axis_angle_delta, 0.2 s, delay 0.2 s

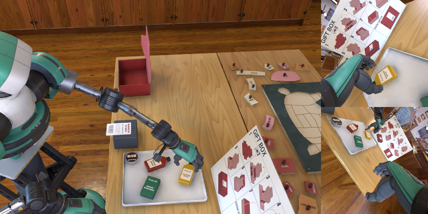R 440 -246 978, 9 -14 -99, 76 65 -2, 68, tips 15 5 124, 21 88 125, 4 88 125, -13 89 122, -27 90 109. L 681 140 882, 1 18 -98, -100 5 0, 64, tips 15 -7 125, 21 -87 125, 4 -87 125, -12 -87 122, -27 -89 109. Base. Camera 809 -624 1892, -22 71 -66, 96 30 -1

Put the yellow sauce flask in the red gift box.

right position: 0.0 0.0 0.0; gripper: 6.8; thumb: 0.0 0.0 0.0; index: 0.0 0.0 0.0; middle: 0.0 0.0 0.0; ring: 0.0 0.0 0.0; little: 0.0 0.1 0.0
left position: 0.0 0.1 -5.9; rotation: -0.03 0.17 0.98 0.7; gripper: 6.4; thumb: 0.0 0.0 0.0; index: 0.0 0.0 0.0; middle: 0.0 0.0 0.0; ring: 0.0 0.0 0.0; little: 0.0 0.0 0.0
base: 0.0 0.0 0.0
